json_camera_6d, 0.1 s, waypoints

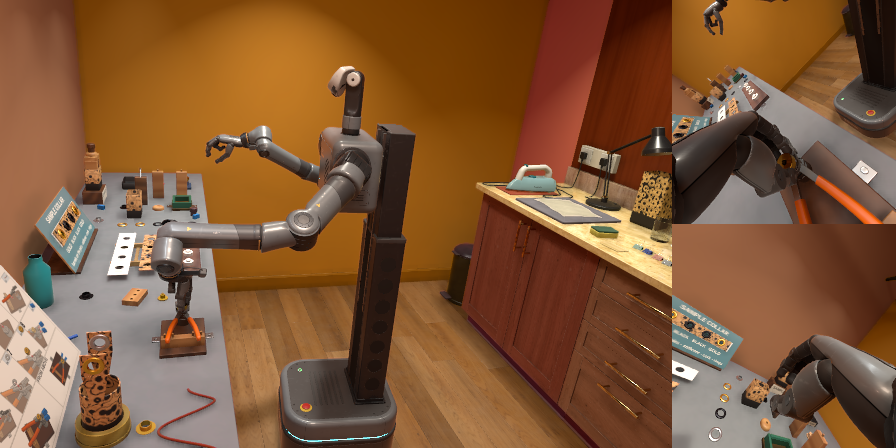R -504 -277 2070, -65 72 25, -76 -61 -22, 26, tips 16 25 124, 25 68 124, 6 68 124, -13 40 66. L -432 225 1413, -10 93 34, 8 35 -93, 18, tips 18 -29 123, 25 -64 124, 6 -64 125, -14 -43 56. Base. Camera 809, 9 -93 -34
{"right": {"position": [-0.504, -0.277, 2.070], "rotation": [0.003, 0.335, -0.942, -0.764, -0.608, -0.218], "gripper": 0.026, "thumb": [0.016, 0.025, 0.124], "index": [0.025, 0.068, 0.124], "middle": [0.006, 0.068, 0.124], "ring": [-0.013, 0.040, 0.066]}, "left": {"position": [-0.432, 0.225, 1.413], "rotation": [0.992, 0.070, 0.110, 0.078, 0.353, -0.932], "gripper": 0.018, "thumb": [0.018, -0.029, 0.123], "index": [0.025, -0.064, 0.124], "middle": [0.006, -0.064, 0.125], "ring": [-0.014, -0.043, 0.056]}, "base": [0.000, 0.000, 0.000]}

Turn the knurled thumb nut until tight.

{"right": {"position": [-0.504, -0.276, 2.070], "rotation": [0.010, 0.338, -0.941, -0.766, -0.602, -0.224], "gripper": 0.026, "thumb": [0.016, 0.026, 0.124], "index": [0.026, 0.068, 0.124], "middle": [0.006, 0.068, 0.124], "ring": [-0.013, 0.040, 0.066]}, "left": {"position": [-0.431, 0.226, 1.414], "rotation": [0.923, 0.208, -0.325, -0.375, 0.287, -0.882], "gripper": 0.004, "thumb": [0.018, -0.043, 0.119], "index": [0.024, -0.057, 0.122], "middle": [0.006, -0.056, 0.122], "ring": [-0.013, -0.043, 0.056]}, "base": [0.000, 0.000, 0.000]}
